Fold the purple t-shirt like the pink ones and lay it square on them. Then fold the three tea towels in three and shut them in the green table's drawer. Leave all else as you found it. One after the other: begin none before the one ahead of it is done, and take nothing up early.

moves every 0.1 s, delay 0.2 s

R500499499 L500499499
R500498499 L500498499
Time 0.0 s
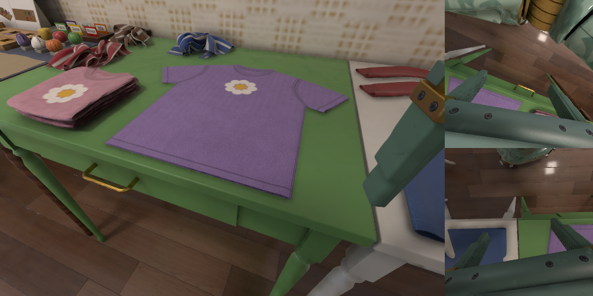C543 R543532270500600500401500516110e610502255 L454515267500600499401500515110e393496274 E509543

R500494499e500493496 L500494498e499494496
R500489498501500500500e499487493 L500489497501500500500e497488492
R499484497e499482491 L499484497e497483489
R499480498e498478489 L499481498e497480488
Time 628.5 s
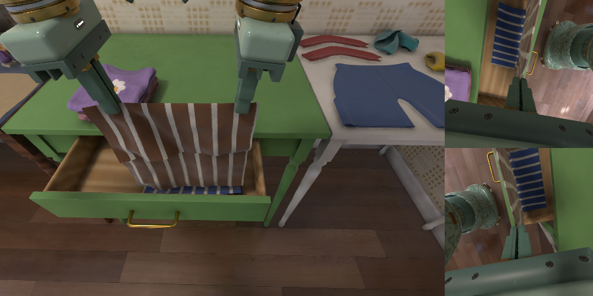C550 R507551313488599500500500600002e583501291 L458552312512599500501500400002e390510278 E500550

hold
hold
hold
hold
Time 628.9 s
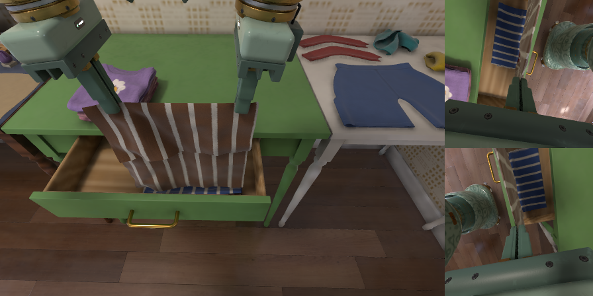C550 R507551313488599500500500600002e583501291 L458552312512599500501500400002e390510278 E500550

hold
hold
hold
hold
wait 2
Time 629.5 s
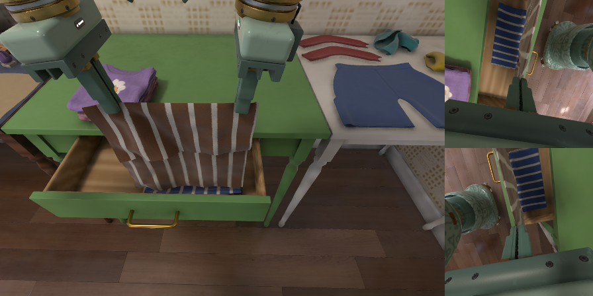C550 R507551313488599500500500600002e583501291 L458552312512599500501500400002e390510278 E500550

R500505496 L499504497
R499510494 L499509495
R498512494 L499511496
R499511496 L499511497
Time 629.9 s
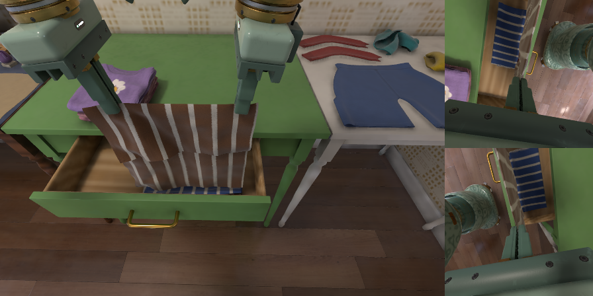C550 R507552312488599500500500600002e583502291 L458553312512599500501500400002e389511278 E500550

R499511497 L499510498
R500510498 L499510499
R500510500501500500500 L500510500501500500500
R500510502502500500500 L500510501502500500500
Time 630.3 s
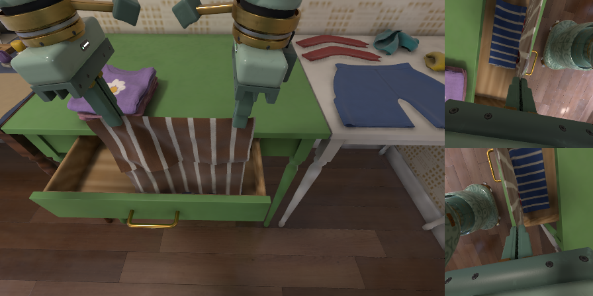C550 R506557310488599500500500600002e584505293 L458558311512599500501500400002e388513278 E500550

R500509503503500500500 L500509503503500500500
R500509504504500500500 L500509505504500500500
R500509506504500500500 L500509506505500500500
R500509507504500500500 L500509507505500500500
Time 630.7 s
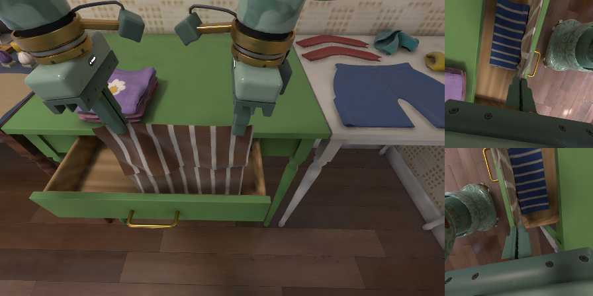C550 R506562311488599503500497600002e584507293 L458562311512599503501503400002e387516278 E500550

R500509509504500500500 L500509509504500500500
R500508511505501500500 L500508511504500500500
R500508513505501500500 L500508513505499500500
R501508514505500500500 L500507513505499500500
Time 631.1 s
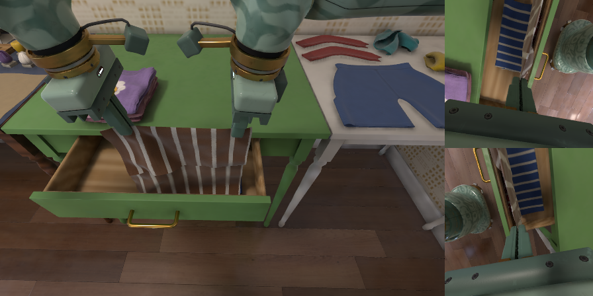C550 R506566315488599509500491600002e584508294 L458567315512599509501509400002e387518278 E500550

R500508516505500500500 L500507515505500500500
R500506516505500500500 L500507516505500500500
R500504509 L500504510
hold
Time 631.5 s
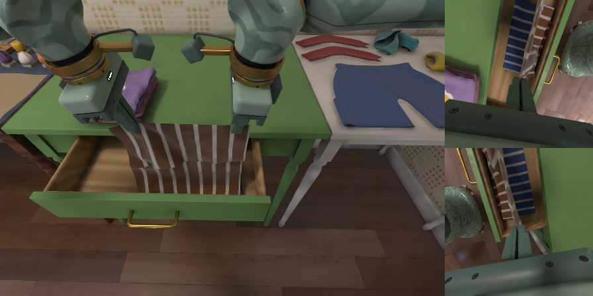C550 R506570321488598516501484599002e583510295 L458570321512598516501516401002e387520279 E500550

hold
hold
hold
hold
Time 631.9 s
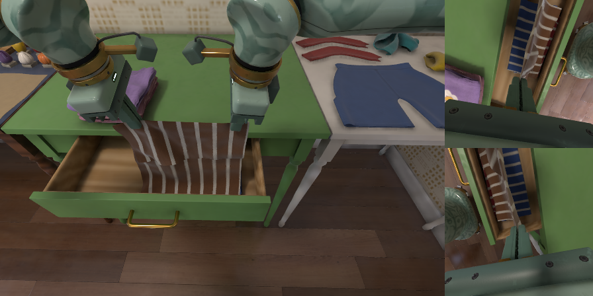C550 R506571324488598519501481598002e583511295 L458572324512598519501519402002e387521280 E500550

hold
hold
R500499500
hold
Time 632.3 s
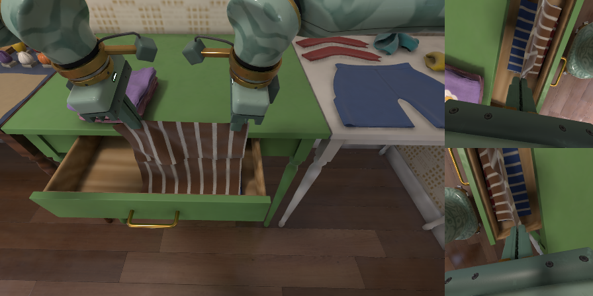C550 R506571324488598519501481598002e583511295 L458572324512598519501519402002e387521280 E500550

hold
hold
hold
hold
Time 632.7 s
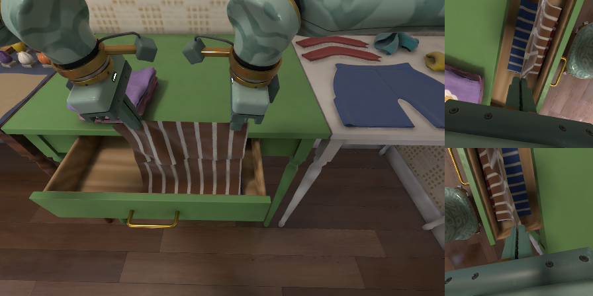C550 R506571324488598518501481598002e583511295 L458572324512598519501519402002e387521280 E500550

hold
hold
hold
hold
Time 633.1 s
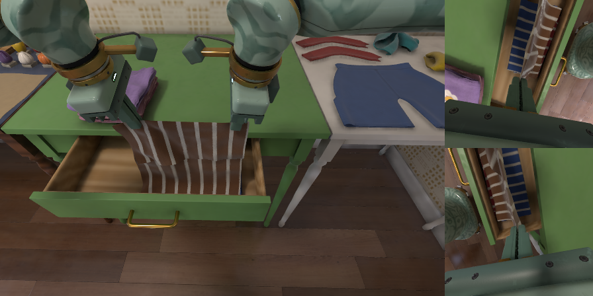C550 R506571324488598518501481598002e583511295 L458572324512598519501519402002e387521280 E500550

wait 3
R500505504503501500500 L500505505503500500500
R501510509505501500500 L500510510505500500500
R501511512505500500500 L500512511505499499500
R501511512505500500500 L501511511505499499500
R500512510505500500500 L500511511505500500500
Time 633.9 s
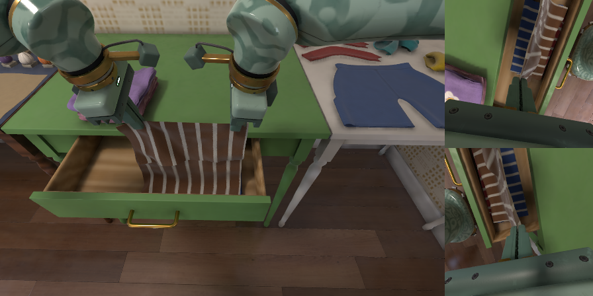C550 R506574326488597523501477597002e583512296 L458575327512597523502523403002e387522280 E500550

R500512510505500500500 L500512511505500500500
R500511511505500500500 L500512511505500500500
R500512511505501500500 L500512510505500500500
R500513510504501501500 L500513510504500500500
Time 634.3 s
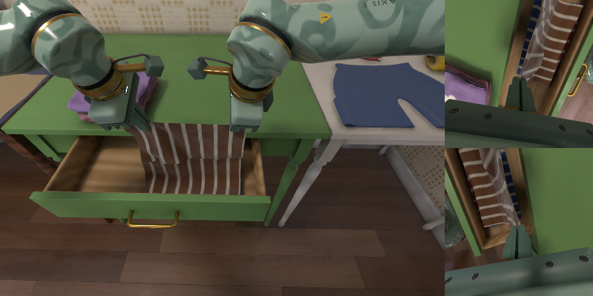C550 R506579331488595529501471596002e583515297 L458579331512595529502529404002e387526281 E500550

R501513511504500500500 L500513511504500500500
R501513512504500500500 L501513512504499500500
R500513512503500500500 L500513512504499500500
R500513511503500500500 L500513511503500500500
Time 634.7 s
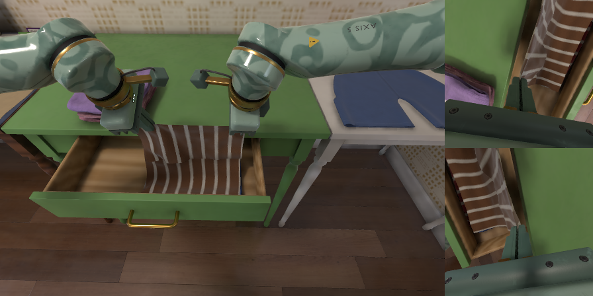C550 R507584336488593534502466594002e582518298 L458585336512593534502534406002e388529282 E500550

R500513509503500500500 L500513510503500500500
R500512506503500500500 L500512507503500500500
R500511504503500500500 L500511504503500500500
R500510501 L500510501
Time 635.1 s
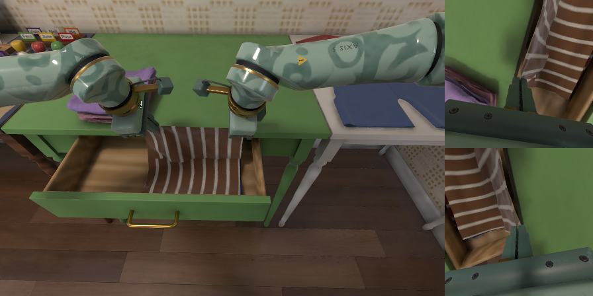C550 R507591341488591539502461592002e581522299 L458592341512591539503539408002e389533284 E500550

R500509499502500500500 L500509499502500500500
R500509497 L500508497
R500508496 L500508496
R500507494 L500507495
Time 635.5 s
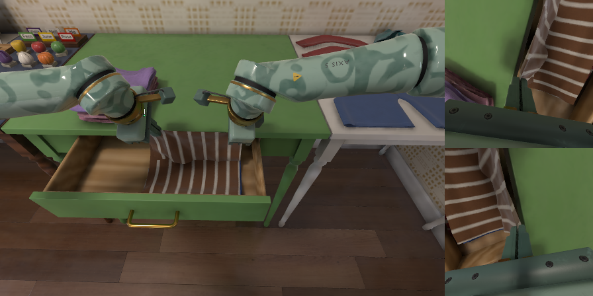C550 R506596342488590541502458591002e580525300 L458597342512590542502542409002e389536284 E500550

R500507492499500500500 L500507493499500500500
R501506490498500500500 L500507489498500500500
R501506488497500500500 L500507487497500500500
R500507486496500500500 L500507487496500500500
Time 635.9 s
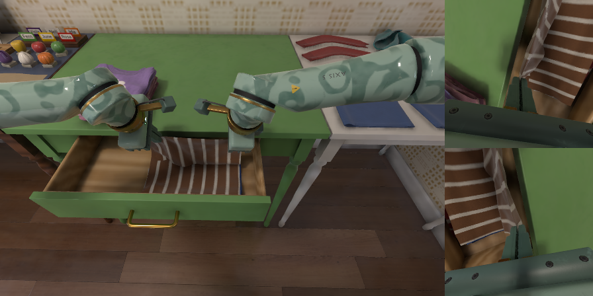C550 R506600339488591541502459591002e580527300 L458601339512591541502541409002e389538283 E500550

R500508486496500500500 L500507487496500500500
R500508487497500500500 L500508487496500500500
R500508487497500500500 L500509487497500500500
R500509487497500500500 L500509487497500500500
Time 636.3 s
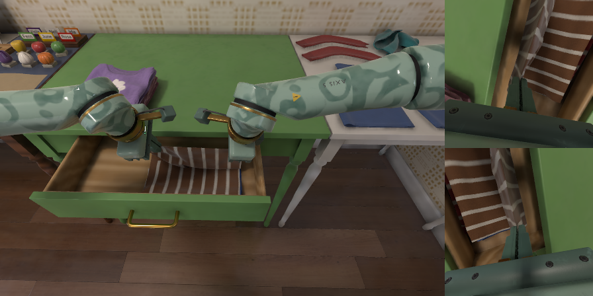C550 R507603333488593536502464593002e581529300 L458604334512593536503536407002e388539282 E500550

R500511488496500500500 L500510488497500500500
R500511488497500500500 L500511488497501500500
R500510489498500500500 L500510489497501500500e499501499
R500510489498500500500 L499510489497500500500
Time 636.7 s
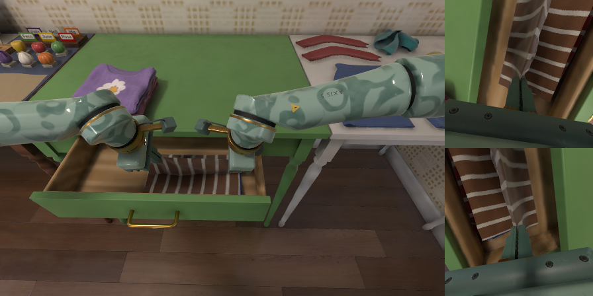C550 R507608328488594531502469595002e581531300 L458609328512594531502531405002e387541282 E500550

R500509489498499500500 L500509490
R500509490498499500500 L500510490498500500500
R500509491498500500500 L500509491
R500509491 L500509491499500500500
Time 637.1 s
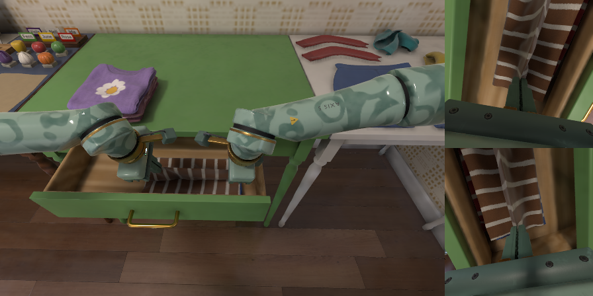C550 R507612324488595528501472596002e581534300 L458613324512595528502528404002e387542281 E500550

R500508492499500500500 L500508492499500500500
R500505495 L500505495
hold
hold
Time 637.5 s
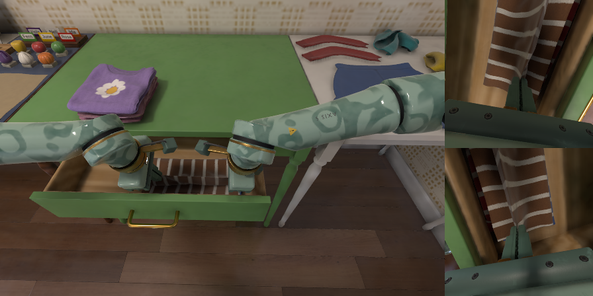C550 R507616320488596526501474597002e581537301 L458617320512596526502526403002e387544281 E500550

hold
R500500497501500500500 L500500497501500500500
R500501495503500500500 L500501495503500500500
R500501495 L500501495
R500501496502500500510 L500501496502500500510
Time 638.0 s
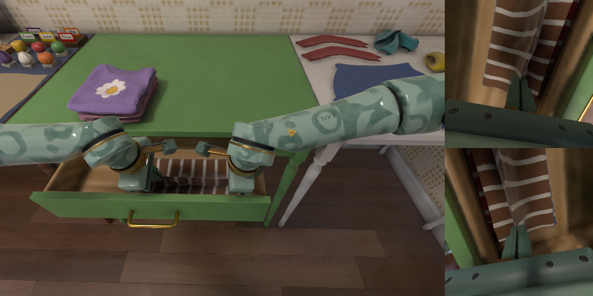C550 R507616320488596526501474596002e581537300 L458617320512596526502526404002e386545280 E500550

R500500497501500500505 L500501497501500500505
R500499498500500500507 L500500498500500500504
L500499499
hold
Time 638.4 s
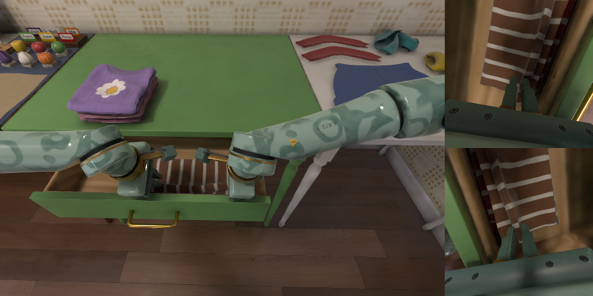C550 R507617318488595529501471596007e580537301 L458618318512595529502529404004e386545280 E500550

hold
R500499499
hold
L500499499
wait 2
R500493499498500500500 L500493499498500500500
R500487497496500500503 L500487498496500500503
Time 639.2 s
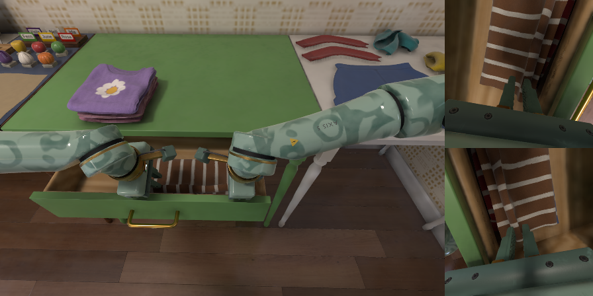C550 R507617318488595529501471596015e580537301 L458618318512595529502529404014e386545280 E500550

R500483498496500500500 L500484497496500500500
R501481498496500500500 L500482498496500500503
R500479499496500500500 L500479499496501500500
R500477500496500500504 L500477499496501500500
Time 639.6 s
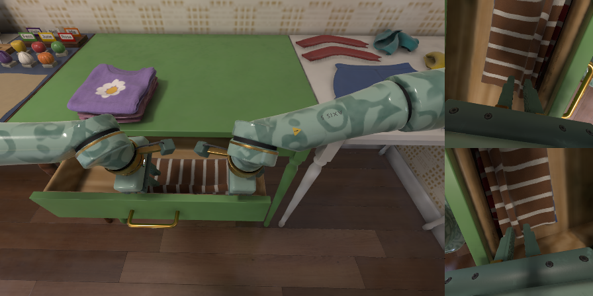C550 R506612317488596525501475597018e581534300 L458614317512596525502525403017e385543280 E500550

R500474501496500500500 L500474501496500500500
R500472502497500500500 L500471502496500501505
R500469503497500500500 L500469501
R500470503497500500500 L500470501498500500500
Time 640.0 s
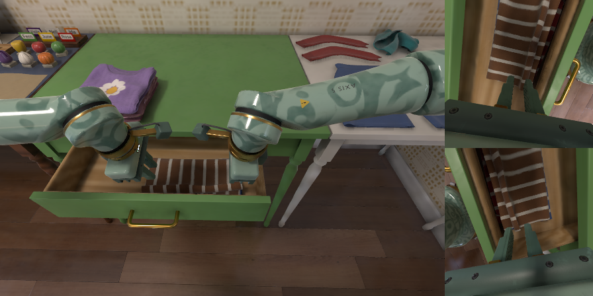C550 R507602317488597519501481598022e583529300 L458604318512597519502519402019e385537280 E500550

R500480502 L500480501
R500493501500500500503
hold
hold
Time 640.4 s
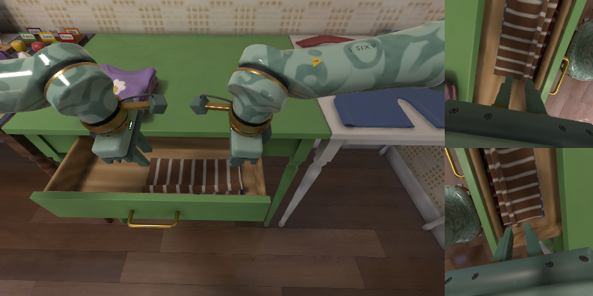C550 R507591319488598516501484599022e584522299 L458592319512598516502516401024e386531280 E500550

hold
hold
R500518504496499500488 L501517505496501500488
R499535508493499500482 L501534509493501500483
R499540510493500500500 L501540511492500500500
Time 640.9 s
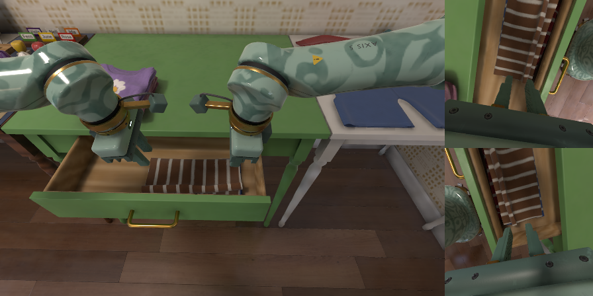C550 R507591319488598516501484599025e584522298 L458592319512598516502516401024e386531280 E500550

R500535508493500500495 L501535508493500500495
R500529505494499500500 L501529505495501500500
R500526503495499500500 L501525504495500500500
R500523502495500500500 L501522502495500500500
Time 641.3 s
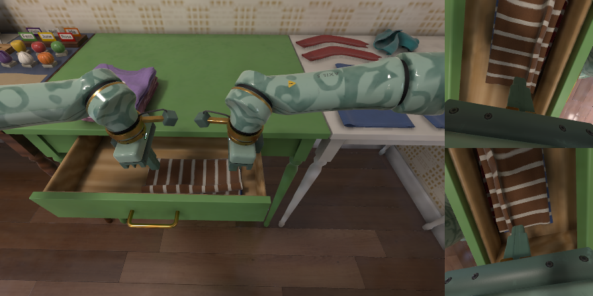C550 R506608323488599503500497600000e580533301 L458609323512599503501503400000e390539284 E500550

R500519501495500500500 L501519501496500499500
R500516500496500501500 L500516500496500500500
R500514500497500501500 L500514499496501500500
R500511500497500500500 L500511500497500500500
